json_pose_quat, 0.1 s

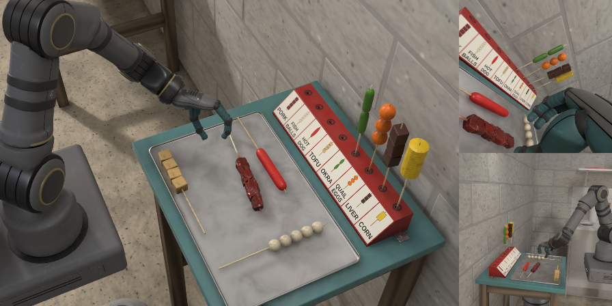R 435 74 128, 11 -41 -90, 78 -53 34, 34, tips 12 16 105, 20 63 106, 5 62 105. Base. Camera 96 -730 1099, 27 58 -77, 91 -42 0
{"arm": {"position": [0.435, 0.074, 0.128], "rotation": [0.215, 0.872, 0.436, -0.045], "gripper": 0.034, "thumb": [0.012, 0.016, 0.105], "index": [0.020, 0.063, 0.106], "middle": [0.005, 0.062, 0.105]}, "base": [0.000, 0.000, 0.000]}

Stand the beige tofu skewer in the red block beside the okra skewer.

{"arm": {"position": [0.382, 0.096, 0.099], "rotation": [0.221, 0.774, 0.573, -0.157], "middle": [0.005, 0.063, 0.105]}}
